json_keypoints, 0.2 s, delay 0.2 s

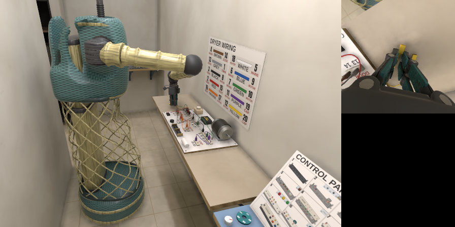R 519 163 891, 5 -2 -100, 44 90 0, 11. Base. Camera 442 -1426 1589, 3 89 -45, 100 -2 3
{"arm": {"points": [512.6, 166.0, 1010.8, 511.8, 149.1, 891.0, 525.5, 177.2, 891.0]}, "base": [0.0, 0.0, 0.000]}

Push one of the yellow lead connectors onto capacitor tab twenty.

{"arm": {"points": [519.2, 177.0, 1089.5, 514.4, 162.8, 969.5, 530.7, 186.7, 969.6]}}
